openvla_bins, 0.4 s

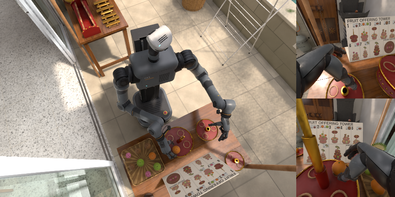R 177 357 1125, 61 38 70, 6 85 -52, 65, tips 17 6 124, 27 87 125, 6 88 125, -13 40 66. L 478 239 1148, -47 57 67, -50 -80 33, 96, tips 17 13 122, 29 -106 123, 6 -107 125, -13 -41 67. Base. Camera 1335, -3 -37 -93

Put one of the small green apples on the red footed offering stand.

79 163 127 142 123 140 173 128 128 128 128 128 128 128 128 128 128 128 129 128 128 128 128 128 128 255 128 128 128 128 128 128 128 128 128 128 128 128 128 128 128
